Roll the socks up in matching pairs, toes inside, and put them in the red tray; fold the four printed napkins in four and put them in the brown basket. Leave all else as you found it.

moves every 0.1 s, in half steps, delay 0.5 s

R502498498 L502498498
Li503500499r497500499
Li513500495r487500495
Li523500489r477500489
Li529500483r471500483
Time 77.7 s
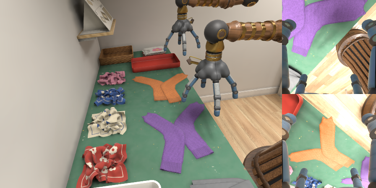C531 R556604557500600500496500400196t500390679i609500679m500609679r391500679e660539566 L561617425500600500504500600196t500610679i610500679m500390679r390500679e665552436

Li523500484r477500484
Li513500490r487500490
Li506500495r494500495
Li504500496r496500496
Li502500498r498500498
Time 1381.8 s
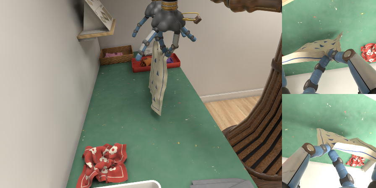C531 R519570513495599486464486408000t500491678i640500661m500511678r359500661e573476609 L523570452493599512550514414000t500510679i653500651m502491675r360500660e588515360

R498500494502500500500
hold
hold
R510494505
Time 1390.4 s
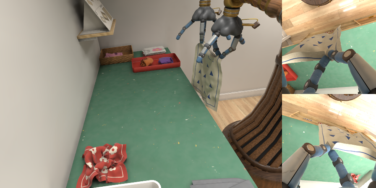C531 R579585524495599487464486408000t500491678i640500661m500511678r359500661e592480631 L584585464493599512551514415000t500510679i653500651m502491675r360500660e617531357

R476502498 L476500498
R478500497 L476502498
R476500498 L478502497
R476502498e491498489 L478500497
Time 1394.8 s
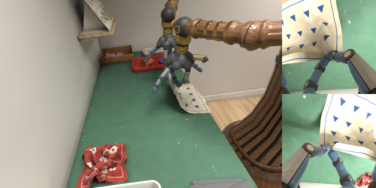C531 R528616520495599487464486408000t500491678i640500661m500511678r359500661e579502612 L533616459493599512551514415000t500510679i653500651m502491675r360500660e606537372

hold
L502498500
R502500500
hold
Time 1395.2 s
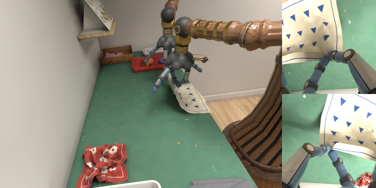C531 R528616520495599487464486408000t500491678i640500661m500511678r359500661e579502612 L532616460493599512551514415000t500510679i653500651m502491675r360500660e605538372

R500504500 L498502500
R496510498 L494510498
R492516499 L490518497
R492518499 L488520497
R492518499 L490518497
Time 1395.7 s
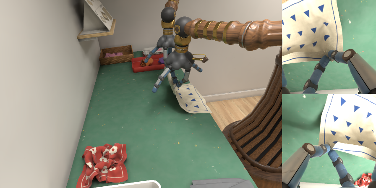C531 R528616520495599487464486408000t500491678i640500661m500511678r359500661e579502612 L532616460493599512551514415000t500510679i653500651m502491675r360500660e605538372

R492518499 L490516497
R498518498 L494516496
R506518498 L504518498e496502506
R512518499 L510518499
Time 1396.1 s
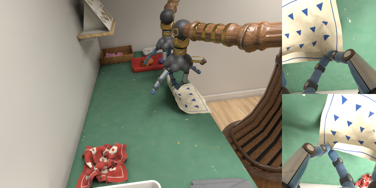C531 R526619520495599487464486408000t500491678i640500661m500511678r359500661e578505610 L530620460493599512551514415000t500510679i653500651m502491675r360500660e605539374

R514518499 L512518499
R518516499e497510492 L516516499
R526512500e500504498 L524514500
R530510502 L530512500
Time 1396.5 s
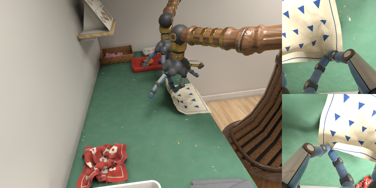C531 R525624519495599487464486408000t500491678i640500661m500511678r359500661e578508609 L529624459493599512551514415000t500510679i653500651m502491675r360500660e605540375

R532512502 L530512502
R530512502 L530510502
R530510502 L530510500
R530510502 L530512502
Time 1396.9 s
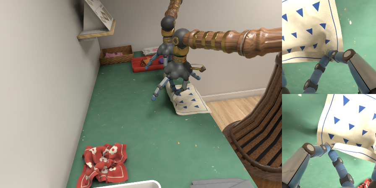C531 R529628519495599487464486408000t500491678i640500661m500511678r359500661e578509609 L532628459493599512551514415000t500510679i653500651m502491675r360500660e607542374

R532512502 L530512502
R532512502e502506502 L530510502500500498500
R530512502e500506498 L530510502
R530510500 L530512502
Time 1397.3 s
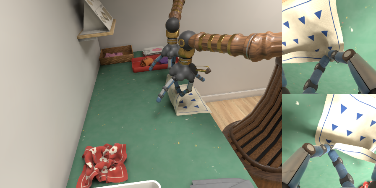C531 R535631520494599487464486408000t500491678i640500661m500511678r359500661e580511611 L538631459492599512551514415000t500510679i653500651m502491675r360500660e611545372

R532512500 L530512500
R532512502502500498500 L530512500
R530512502 L530512502498500498500e500502502
R528512500504500498500 L528512504496500496500
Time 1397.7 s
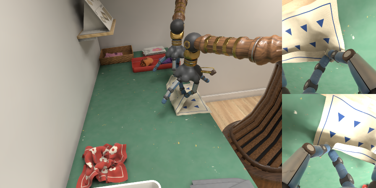C531 R541633520494599487464486408000t500491678i640500661m500511678r359500661e581512613 L544633459493599512551514415000t500510679i653500651m502491675r360500660e614547370

R528514500506500498500 L526514502494500496500
R530514500506500498500 L528514502494500496500
R530512502506500498500 L528512502496500496500
R530512502506500498500e493504486 L528512504496500498500
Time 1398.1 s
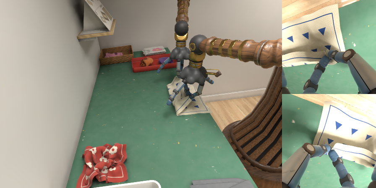C531 R548636520495599488464487408000t500491678i640500661m500511678r359500661e582515614 L551636460493599511551513415000t500510679i653500651m502491675r360500660e617549369

R530512500506498498500 L528512502494502498500
R530512500506498498500 L528512502494500496500
R530514500 L528514502496500496500
R526512500504500500500 L526514502496500496500
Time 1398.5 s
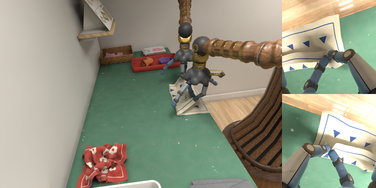C531 R554640520497600492463492407000t500491678i640500661m500511678r359500661e582517612 L556640460496600508551509415000t500510679i653500651m502491675r360500660e617550370

R522510501506502498500 L524510502496500496500
R520510501506500498500 L520508503496500498500
R520510501506500498500 L520510503494500498500
R520510501506500498500 L520510503494500496500
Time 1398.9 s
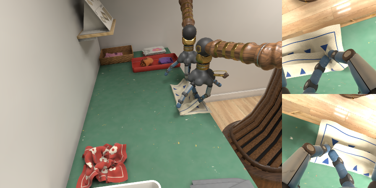C531 R560643521499600496464495407000t500491678i640500661m500511678r359500661e581518611 L562643460498600504551504414000t500510679i653500651m502491675r360500660e617552370

R522510501506500498500 L520510503496500496500
R522510501506500500500e493506480 L520510501496500496500
R520510499506500500500e493506480 L520510503494500496500
R514506499504500498500e495504486 L514508501
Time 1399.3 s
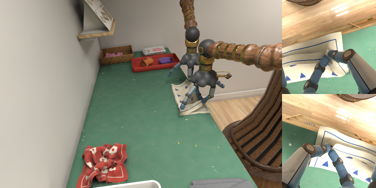C531 R565645521500600500463500407000t500491678i640500661m500511678r359500661e581520608 L567645460500600500551500414000t500510679i653500651m502491675r360500660e617553372

R508502501
L504498500
hold
hold
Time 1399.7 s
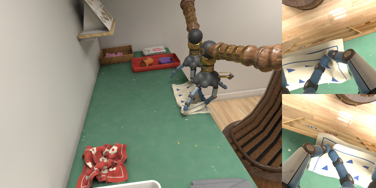C531 R569648521501600504463504407000t500491678i640500661m500511678r359500661e579521605 L571648461503600496551495414000t500510679i653500651m502491675r360500660e617554374

hold
R502500500
hold
hold
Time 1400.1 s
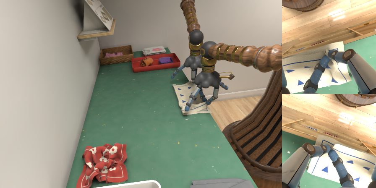C531 R570648521502600505463505407000t500491678i640500661m500511678r359500661e579521605 L572648461503600496551495414000t500510679i653500651m502491675r360500660e617554374

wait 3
R502504500 L502504500
R502510502 L504510500
R504512502 L506512500
R502510502 L506512500
R502510500 L504512500
R502510500 L504510500
R504506500 L504506500
hold
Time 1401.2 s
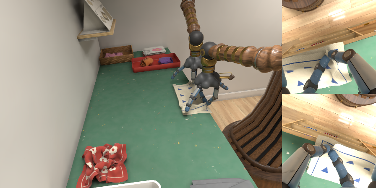C531 R570650521502600505463505407000t500491678i640500661m500511678r359500661e580523604 L572650461503600496551495414000t500510679i653500651m502491675r360500660e617555374

hold
hold
hold
Lt500510500m499504500
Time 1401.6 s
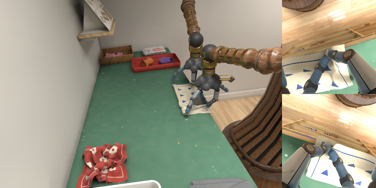C531 R570652521502600505463505407000t500491678i640500661m500511678r359500661e580524604 L573653461503600496551495414000t500510679i653500651m502491675r360500660e618556374

Lm498502501
Lt500510500m498500502
Lt500511499m499497503
Lt500511499
Lt500512499
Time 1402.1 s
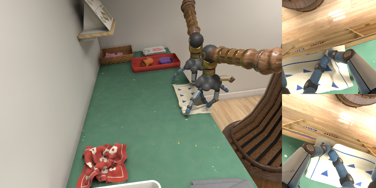C531 R570653521502600505463505407000t500491678i640500661m500511678r359500661e580524604 L573653461503600496551495414000t500512679i653500651m502492675r360500660e618556374

Lt500515501
Lt500515501
Lt500510501
hold
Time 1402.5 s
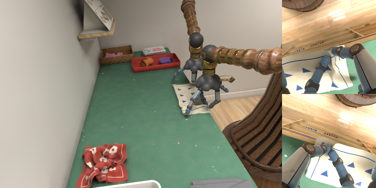C531 R570653521502600505463505407000t500491678i640500661m500511678r359500661e580524604 L573653461503600496551495414016t500527678i653500651m500491678r360500660e618556374

hold
hold
Rt500492500m500499501
Rt500490500
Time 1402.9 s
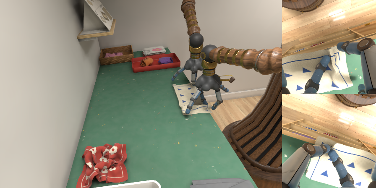C531 R570653521502600505463505407000t500491678i640500661m500511678r359500661e580524604 L573653461503600496551495414034t500544679i653500651m500491679r360500660e618556374

Rt500489500
Rt500489500
Rt500489499
Rt500488499
Rt500485501
Rt500484502
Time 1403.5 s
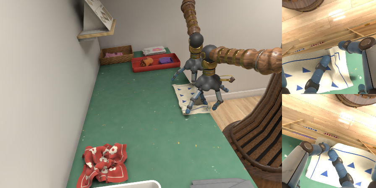C531 R570653521502600505463505407007t500483678i640500661m500509678r359500661e580524604 L573653461503600496551495414035t500545679i653500651m500491679r360500660e618556374

hold
hold
Rt500499500
hold
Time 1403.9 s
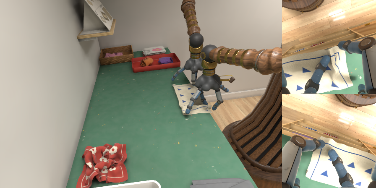C531 R570653521502600505463505407021t500469677i640500661m500510679r359500661e580524604 L573653461503600496551495414035t500545679i653500651m500491679r360500660e618556374

R502498502
R500490506 L500504500
R501480510 L498508500
R501476510 L498508502
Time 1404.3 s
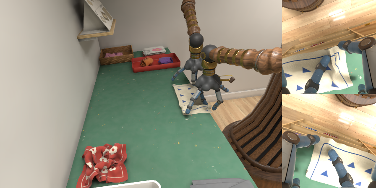C531 R570653521502600505463505407035t500455679i640500661m500510679r359500661e580524604 L573653461503600496551495414035t500545679i653500651m500491679r360500660e618556374

R501476512 L498508502
R497476512 L498506506
R493476511e494478504 L499502510m500499501e487498511
R489478511 L497500514
R487478511 L497500514
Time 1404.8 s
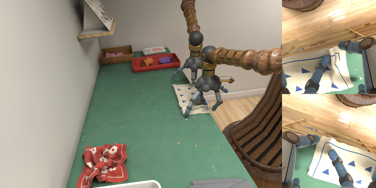C531 R570649523502600505463505407035t500455679i640500661m500510679r359500661e580522606 L572654461503600496551495414035t500545679i653500651m500491679r360500660e618557375

R491476511 L499500516
R491476511 L499500516m500496502
R489476511 L499500514
R491478509 L499500512
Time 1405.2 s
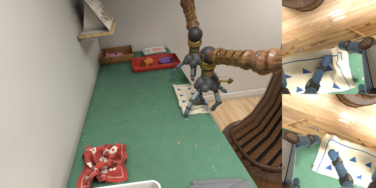C531 R568644525502600505464505407035t500455679i640500661m500510679r359500661e580517609 L571655463503600495551495414031t500545679i653500651m500494677r360500660e616557377

R496486504 L501500508
hold
hold
Lt500515500
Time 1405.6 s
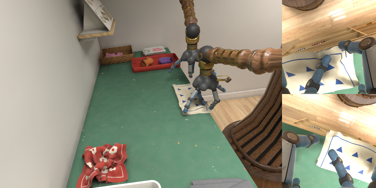C531 R565639528502600505464505407035t500455679i640500661m500510679r359500661e580513611 L571655466503600496551495414031t500545679i653500651m500494677r360500660e615557380

Lt500524502
Lt500524501
Lt500522500
Lt500513499
hold
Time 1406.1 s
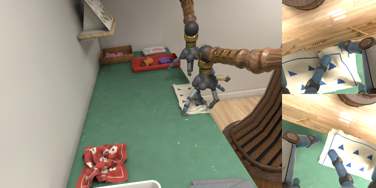C531 R564638528502600505463505407035t500455679i640500661m500510679r359500661e580512612 L571655467503600496551495414032t500545679i653500651m500494677r360500660e614558380

hold
hold
hold
L504500494
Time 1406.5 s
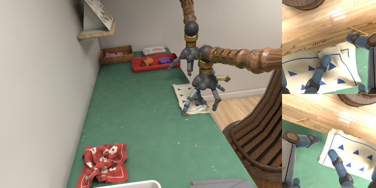C531 R564638528502600505463505407035t500455679i640500661m500510679r359500661e580512612 L571655467503600496551495414062t500575680i653500651m499494677r360500660e614558380

L505500488
L505500484
L505500482
L505502482
L505502484
L507502484
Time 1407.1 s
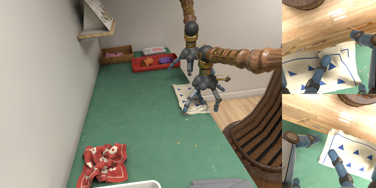C531 R564638528502600505463505407035t500455679i640500661m500510679r359500661e580512612 L571655466503600496551495414067t500579679i653500651m500493678r360500660e615558379

L507500484
L507486486
L507470491
L508462497
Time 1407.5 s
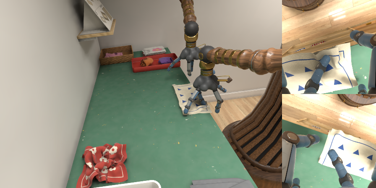C531 R564638528502600505463505407035t500455679i640500661m500510679r359500661e580512612 L571655463503600496551495414068t500579679i653500651m500492678r360500660e617557377

L508464497
L506476500
hold
hold
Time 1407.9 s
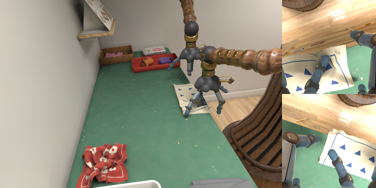C531 R564638528502600505463505407035t500455679i640500661m500510679r359500661e580512612 L573653460503600496551495414070t500579679i653500651m500490679r360500660e618556374

hold
Lt500475500m500493501
Lt500490505
Lt500491505m500493501
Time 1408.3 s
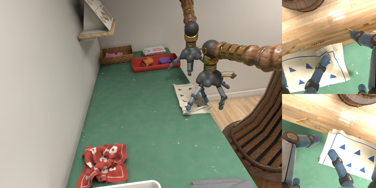C531 R564638528502600505463505407035t500455679i640500661m500510679r359500661e580512612 L574647460503600496551495414070t500579679i653500651m500490679r360500660e618554372

Lt500490504m500493500
Lt500490504m500493501
Lt500490503m500493500
Lt500488502m500493500
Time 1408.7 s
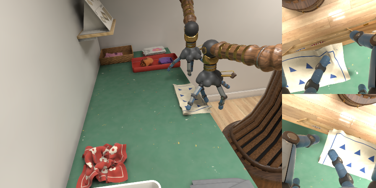C531 R564638528502600505463505407035t500455679i640500661m500510679r359500661e580512612 L574647460503600496551495414060t500566680i653500651m500487679r360500660e618554372

Lt500483500m500493500
Lt500481498m500493499
Lt500479496m500493499
Lt500479495m500493499
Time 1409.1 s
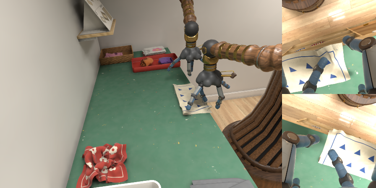C531 R564638528502600505463505407035t500455679i640500661m500510679r359500661e580512612 L574647460503600496551495414058t500557687i653500651m500479680r360500660e618554372

Lt500480494m500493499
Rt500513500m500507501 Lt500484495m500491500
Rt500509504 Lm500490501
Rt500509503m500507501 Lm500491501
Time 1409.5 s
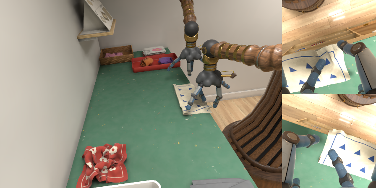C531 R564638528502600505463505407035t500455679i640500661m500510679r359500661e580512612 L574647460503600496551495414046t500537686i653500651m500471679r360500660e618554372

Rt500513500m500507501
Rt500515497m500507500
Rm500507500
Rm500507500
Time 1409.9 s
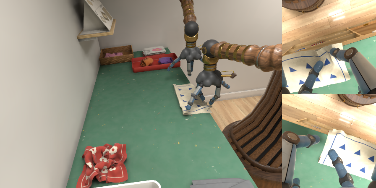C531 R564638528502600505463505407031t500462679i640500661m500512679r359500661e580512612 L574647460503600496551495414031t500512680i653500651m500462678r360500660e618554372

Rm500507500
Rt500501500m500507500
Rm500507500
Rm500508500
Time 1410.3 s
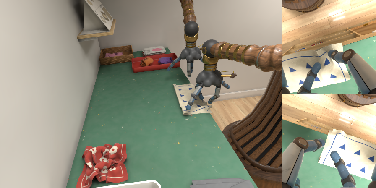C531 R564638528502600505463505407024t500477680i640500661m500521679r359500661e580512612 L574647460503600496551495414035t500510679i653500651m500455679r360500660e618554372

Rm500508500
hold
R500498500m500503500 L502498500500498502500
R486494497500510502500 L507494508504488506500e512506495
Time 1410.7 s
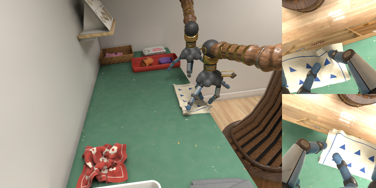C531 R564638528502600505463505407029t500480679i640500661m500529679r359500661e580512612 L574647460503600496551495414036t500510679i653500651m500455679r360500660e618554372

R474492494498518502500 L511492517509478511500e527518490
R469492492498522500500 L513492521511472513500e538526492
R467492492498522502500 L513490521513470513500
R467490492498522502500 L513490521511470515500
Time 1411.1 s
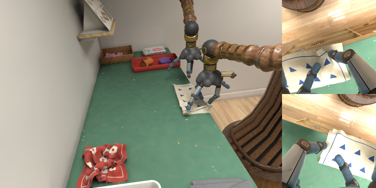C531 R564638528502600505463505407037t500480679i640500661m500537679r359500661e580512612 L574647460503600496551495414036t500510679i653500651m500455679r360500660e618554372

R467490492498522502500e495504490 L513492521511472515500
R467492492498522502500e495504490 L513492521511472513500
R465490492498520502500e497506492 L513490521511472513500
R468490494498520502500e497506492 L513490521511472515500
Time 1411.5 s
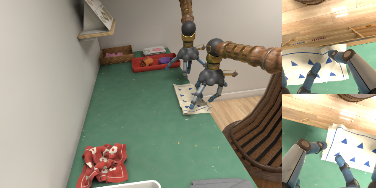C531 R558636527502600504451504413038t500480679i640500661m500537679r359500661e580513611 L575645464495600502565505425036t500510679i653500651m500455679r360500660e626559370

R468492494498522502500e495506488 L513492521511472515500
R467492492498522502500 L514492523511472513500
R467492490498522502500 L512494523511472515500
R470496478500526500500 L512506523507474518500
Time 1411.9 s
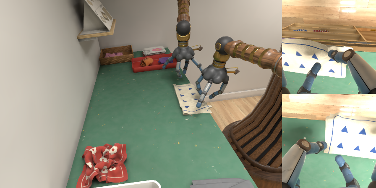C531 R550635525501600502437502422038t500480679i640500661m500537679r359500661e580514610 L577643469483598508579518442036t500510679i653500651m500455679r360500660e636566370

R472500466502530496500 L512516525505476522500
R473504462502530494500 L510522525504478524500i499500500
R473502460502530494500e480514445 L508522526502478524500
R473504462504530494500 L508522526502478524500i498500502
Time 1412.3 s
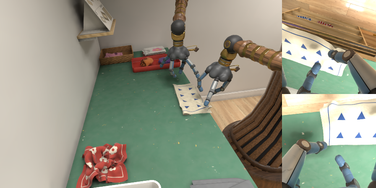C531 R543633524501600501425501434038t500480679i640500661m500537679r359500661e579515608 L579641474471595511587531463036t500510679i653500651m500455679r360500660e647574372

R471502462504532494500 L510522525502478524500i495500504
R473504462502532494500 L512522525502478524500
R473502462502530496500 L510522527504478524500i496500503
R475504462504530496500 L510524527504478524500i496500503
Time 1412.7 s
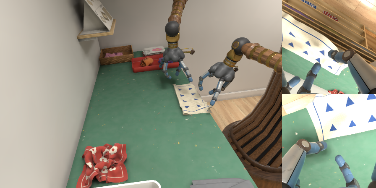C531 R536633517505600501412505452038t500480679i640500661m500537679r359500661e576519598 L580645479454589508586546480036t500510679i651500652m500455679r360500660e655582379

R476502464504528496500 L508524526501480522500i496500503e503522544
R484500477502518498500 L505530516501488514500e480508525
L500536504e481500509
L496538498
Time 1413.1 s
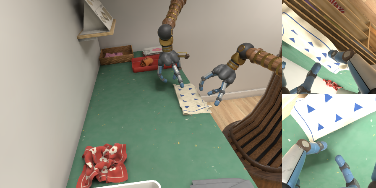C531 R530634508511599501404511475038t500480679i640500661m500537679r359500661e573523587 L581649485439579501579561496036t500510679i645500657m500455679r360500660e661588388

L496536498i499500500
L500520500
L502506500
L502500500
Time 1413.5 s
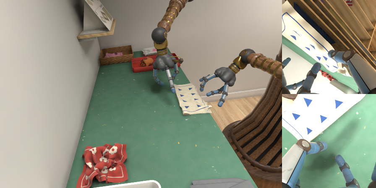C531 R525635502514599502401514493038t500480679i640500661m500537679r359500661e571525579 L582656489429571494570571506036t500510679i641500660m500455679r360500660e659591394

hold
hold
L500504500498500506500
L498510500499500514500
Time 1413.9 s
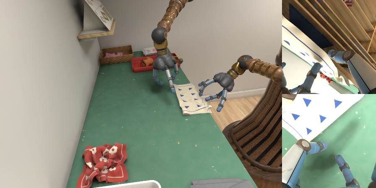C531 R525635502514599501401514492038t500480679i640500661m500537679r359500661e572525579 L581662489429570494570571506036t500510679i640500661m500455679r360500660e659591395

L500514500499500516500
L500512500499500514500
L492506501499500510500
L486500499
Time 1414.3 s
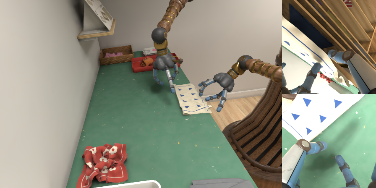C531 R525635502514599501401514492038t500480679i640500661m500537679r359500661e572525579 L581662488428569494569572506036t500510679i639500661m500455679r360500660e659591395

L484498499
L482498497
L482498497
L484496497
